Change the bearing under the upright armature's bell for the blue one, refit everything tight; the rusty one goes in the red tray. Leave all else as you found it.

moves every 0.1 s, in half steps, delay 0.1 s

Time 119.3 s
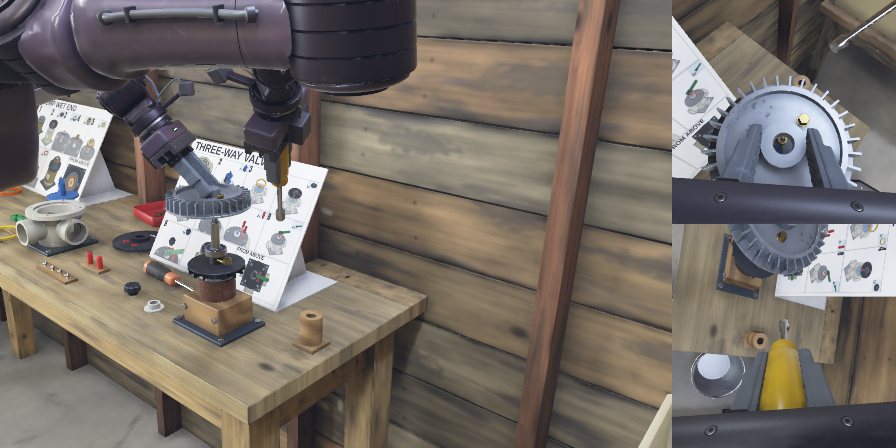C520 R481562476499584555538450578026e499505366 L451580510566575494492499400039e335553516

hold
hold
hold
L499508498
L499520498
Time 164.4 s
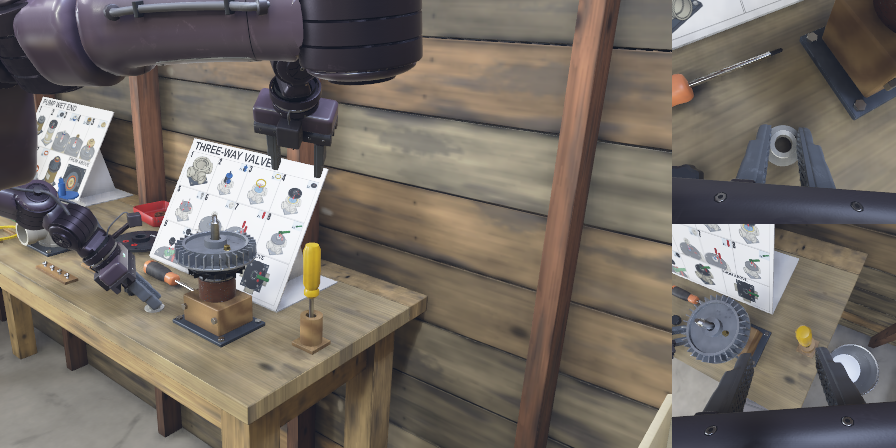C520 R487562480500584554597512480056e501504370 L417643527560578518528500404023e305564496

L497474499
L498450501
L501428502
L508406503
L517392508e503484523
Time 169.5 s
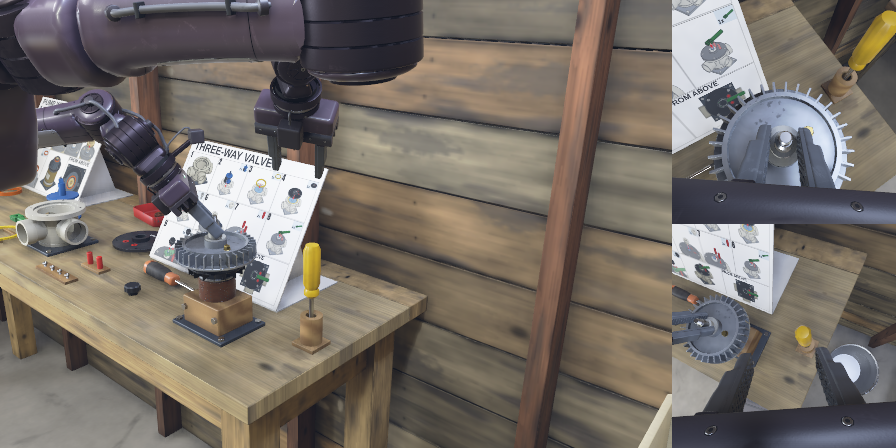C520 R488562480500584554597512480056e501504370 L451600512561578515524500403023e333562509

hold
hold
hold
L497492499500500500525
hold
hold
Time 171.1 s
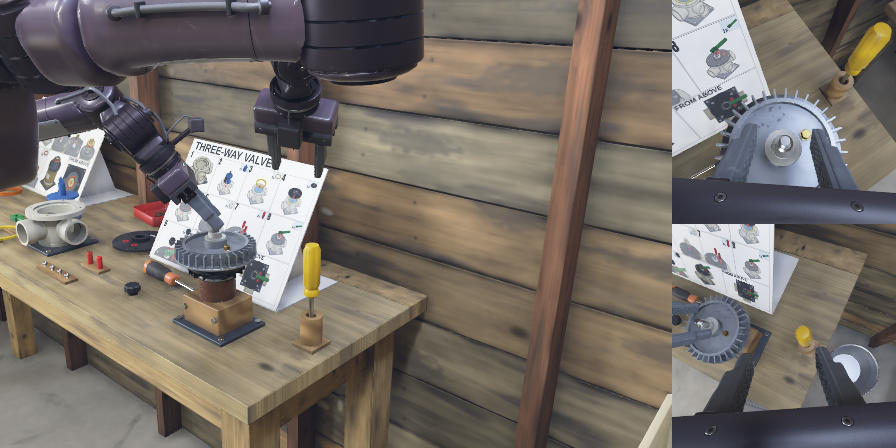C520 R487562480500584554597512480056e501504370 L450592512560578516526500403048e334560510

L401446543501476497500e436474519
L384466550500472500500e414460522
L384486550500470500500e400462511
L395500543501472497500
L422514532500480500500
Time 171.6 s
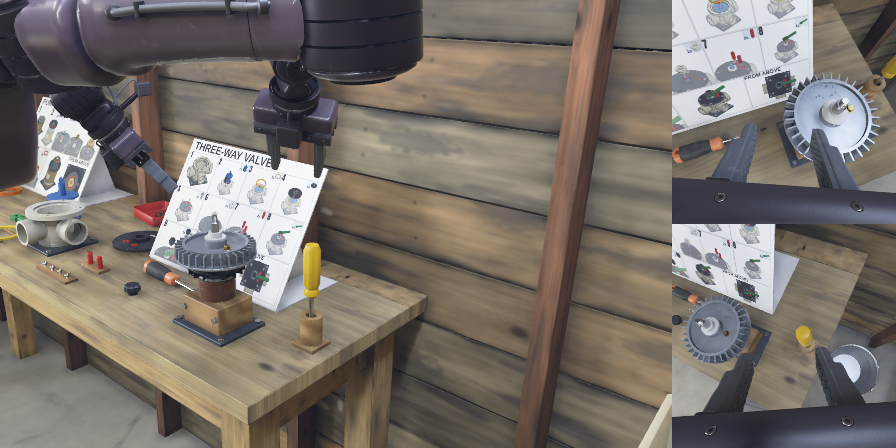C520 R487562480500584554597512481056e501504370 L422582524556577531549500413048e310552512

L451520519500488500500
L478514510
hold
L497500499
hold
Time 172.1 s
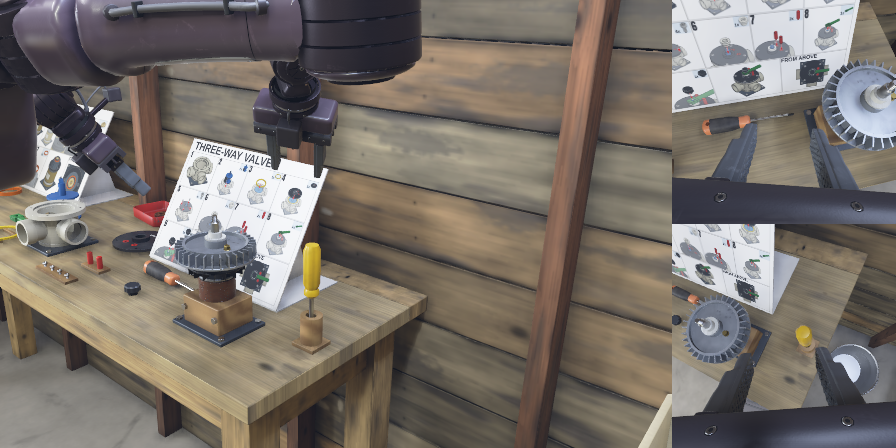C520 R487562480500584554597512480056e501504370 L414585528554576535555500417048e302550509

hold
hold
hold
hold
hold
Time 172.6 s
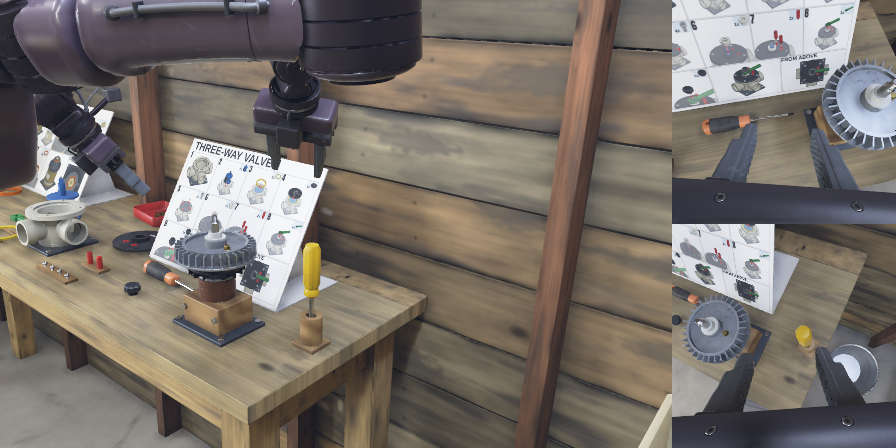C520 R487562480500584554597512480056e501504370 L413585528554576535555500417048e302550509

hold
hold
L497498499
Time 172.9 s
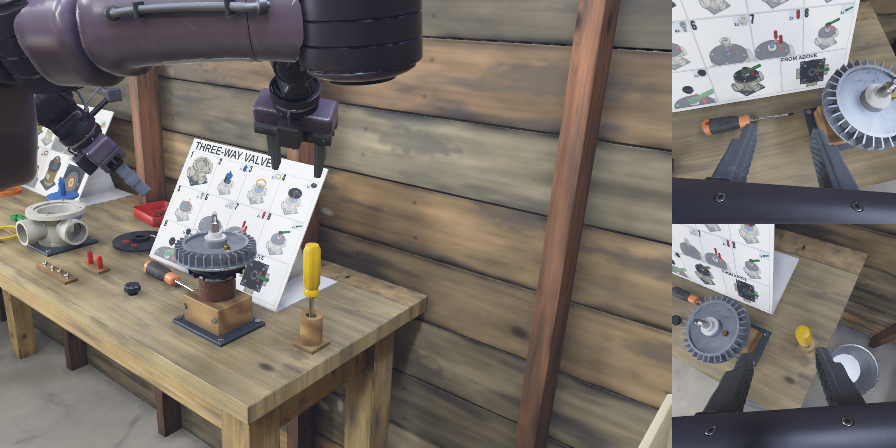C520 R487562480500584554597512480056e501504370 L413585528554576535555500417048e302550509

done
